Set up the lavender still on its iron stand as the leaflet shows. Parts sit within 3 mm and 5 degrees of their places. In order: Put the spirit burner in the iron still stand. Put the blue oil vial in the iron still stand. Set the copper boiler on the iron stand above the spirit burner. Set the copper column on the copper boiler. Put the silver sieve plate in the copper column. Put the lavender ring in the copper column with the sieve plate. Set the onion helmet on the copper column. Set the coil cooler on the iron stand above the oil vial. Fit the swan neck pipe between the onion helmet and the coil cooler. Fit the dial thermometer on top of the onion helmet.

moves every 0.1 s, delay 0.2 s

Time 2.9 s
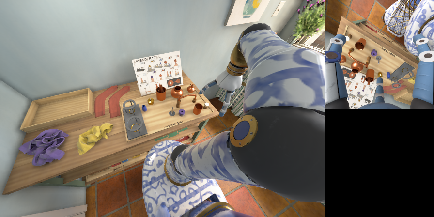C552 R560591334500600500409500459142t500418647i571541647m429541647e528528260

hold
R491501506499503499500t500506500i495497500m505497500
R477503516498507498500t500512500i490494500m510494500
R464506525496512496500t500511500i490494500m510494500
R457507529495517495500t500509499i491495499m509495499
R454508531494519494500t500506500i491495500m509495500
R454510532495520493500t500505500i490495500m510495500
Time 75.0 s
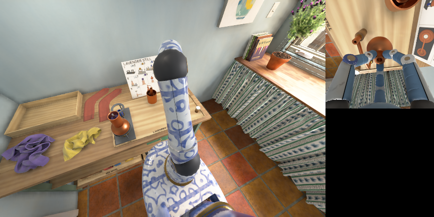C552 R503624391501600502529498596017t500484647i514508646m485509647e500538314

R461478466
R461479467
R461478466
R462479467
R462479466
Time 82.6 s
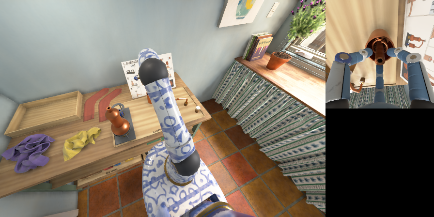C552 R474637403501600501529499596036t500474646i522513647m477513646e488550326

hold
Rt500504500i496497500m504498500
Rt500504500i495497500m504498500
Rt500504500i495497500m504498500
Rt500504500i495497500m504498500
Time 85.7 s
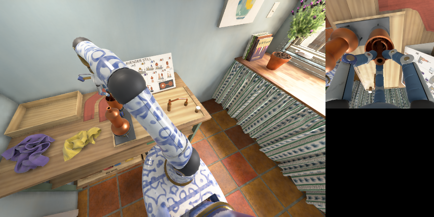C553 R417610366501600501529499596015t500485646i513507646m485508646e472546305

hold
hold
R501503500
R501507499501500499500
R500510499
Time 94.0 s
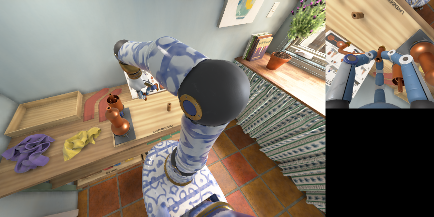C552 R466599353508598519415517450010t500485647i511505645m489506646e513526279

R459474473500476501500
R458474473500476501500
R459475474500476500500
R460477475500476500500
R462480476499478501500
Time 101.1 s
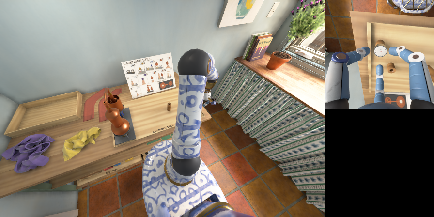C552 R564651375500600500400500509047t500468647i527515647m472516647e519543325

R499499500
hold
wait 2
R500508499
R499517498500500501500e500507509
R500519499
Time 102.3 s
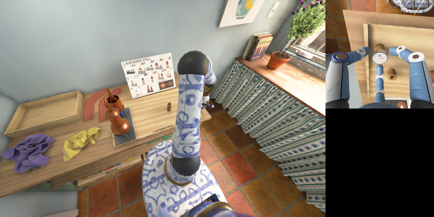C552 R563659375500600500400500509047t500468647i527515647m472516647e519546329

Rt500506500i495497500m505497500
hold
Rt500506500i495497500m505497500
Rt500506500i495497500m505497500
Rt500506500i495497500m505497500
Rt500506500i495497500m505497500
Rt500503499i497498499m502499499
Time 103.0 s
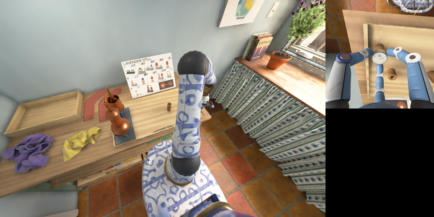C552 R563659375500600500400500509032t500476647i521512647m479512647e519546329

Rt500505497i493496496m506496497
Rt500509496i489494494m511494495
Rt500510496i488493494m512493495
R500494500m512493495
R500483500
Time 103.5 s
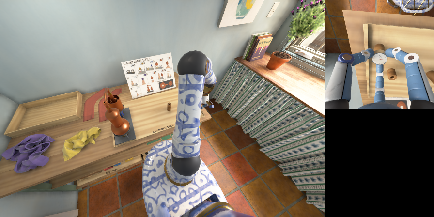C552 R563659375500600500400500509029t500478647i519511647m480511647e519546329

R495472498
R487465495500499500500
R475464491500495500500
R465467488500490500500
R459470486499486500500
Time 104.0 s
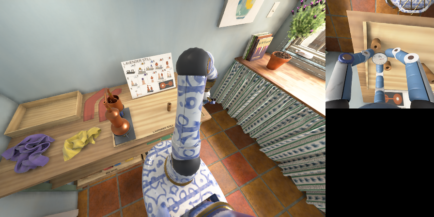C553 R558645373500600500400500506029t500478647i519511647m480511647e516539318

R456472485499484500500
R456473485499484500500
R455473484499484501500
R455473484500484501500
R455474484500484501500
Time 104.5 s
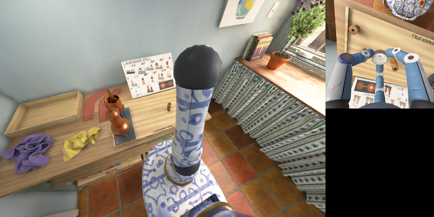C552 R532628365500600500403500476029t500478647i519511647m480511647e513529297

R455474484499483500500
R454474485499483500500
R454474485499484501500
R454474484499484501500
R454474484499483501500
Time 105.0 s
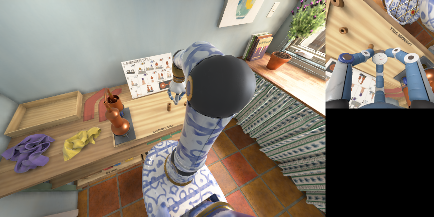C552 R509615357500600500414500448029t500478647i519511647m480511647e517527281

R454475484499483501500
R455476485499483501500
R454475484500483501500
R454475484500484501500
R455476484499484501500
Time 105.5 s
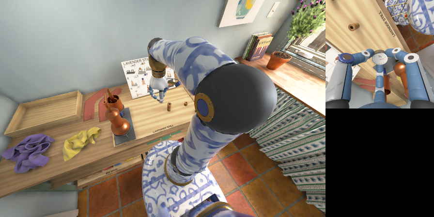C552 R484601348500600500434500425029t500478647i519511647m480511647e519526276

R454477485499484500500
R454476484499483500500
R454476484499483501500
R454477484500483501500
R454477485500484501500
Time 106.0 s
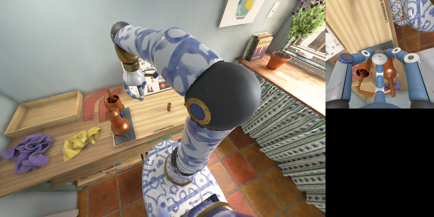C552 R462589341501600499457500410029t500478647i519511647m480511647e514526279

R455477485499484501500
R456478485499484501500
R457480485500485501500
R463486487500488501500
R473495491
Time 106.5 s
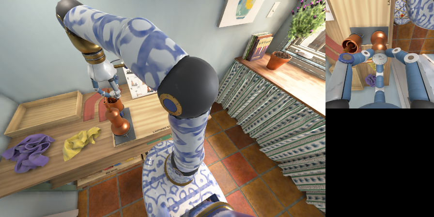C552 R436577332500600500488500401029t500478647i519511647m480511647e502528285

R485500495
R494500498
hold
hold
hold
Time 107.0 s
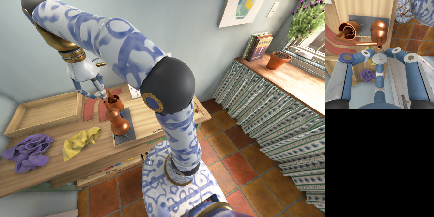C552 R430576331500600499491499400029t500478647i519511647m480511647e497530287

hold
R501500500
Ri490494495m511492494
R501500500
hold
Rt500507497i493496497m508495496
hold
R500503500501500501500
R500508500502500502500
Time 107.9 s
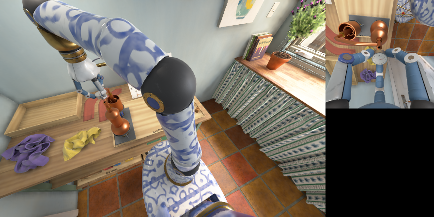C552 R431576331500600499490499400029t500478647i519511646m480511646e497529287

R500513500502500503500
R500517500
R500518500
R500516500
R501511500
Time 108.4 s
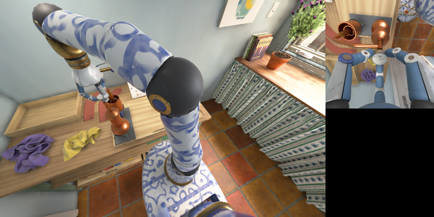C552 R430584331497600501491501400029t500478647i519511646m480511646e500529285

R501505500
hold
hold
Rt500504499i497497499m504497499
Rt500500501i499500500m501500500
Rt500499500i501501500m499500500
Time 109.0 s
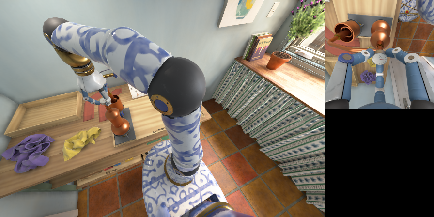C552 R431587331497600502491501400029t500478647i519511646m480511646e500528285

Rt500499500i501501500m499501500
Rt500498499i502501499m498501499
Rt500497500i503501500m498501500
Rt500492500i507504500m493504500
Rt500487500i511507500m489507500
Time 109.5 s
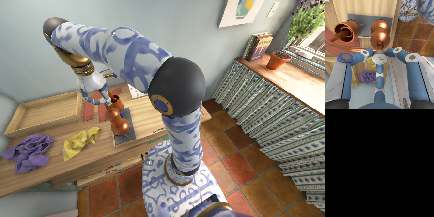C552 R431587331497600502491501400035t500474647i522512646m478513646e500528285

Rt500484499i514509500m485509500
Rt500483499i516509500m484509500
Rt500485500i515508500m486508500
Rt500490500
Ri505503500
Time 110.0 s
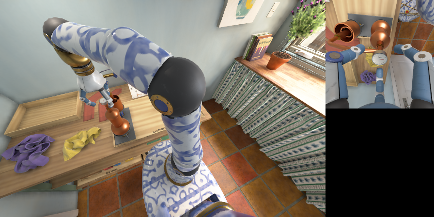C552 R431587331497600502491501400083t500450647i543524647m457525647e500528285

hold
R501493500
R503480501
R515476502
R534482504
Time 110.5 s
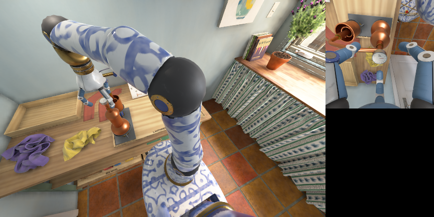C552 R431583331497600502490501400089t500447647i546526647m454526647e501528285

R548492506
R553500508
R552505507
R551508507e530499484
R544510506
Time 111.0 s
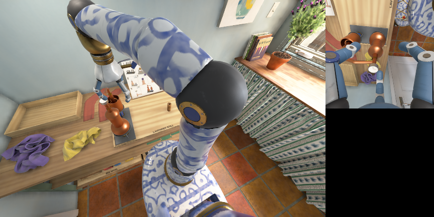C552 R454579334496600501491501400090t500447647i546526647m454526647e515526277

R532512504
R520510502
R509504501
hold
hold
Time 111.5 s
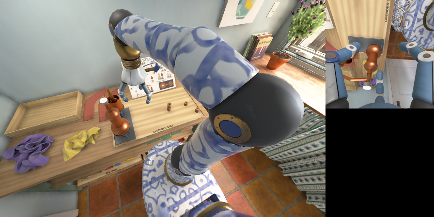C552 R469584335496600501490501400090t500447647i546526647m454526647e523527272

R500500500
hold
hold
hold
hold
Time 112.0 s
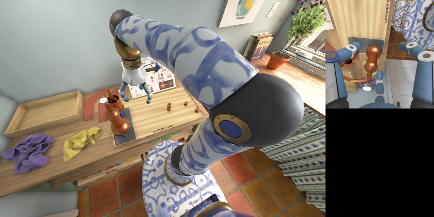C552 R469584335497600501491501400090t500447647i546526647m454526647e523527272

hold
hold
hold
hold
hold
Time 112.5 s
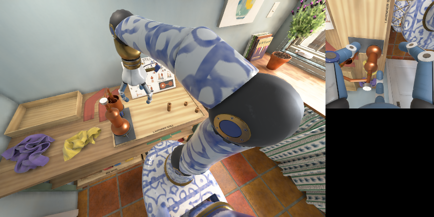C552 R469584335497600501491501400090t500447647i546526647m454526647e523527272

done
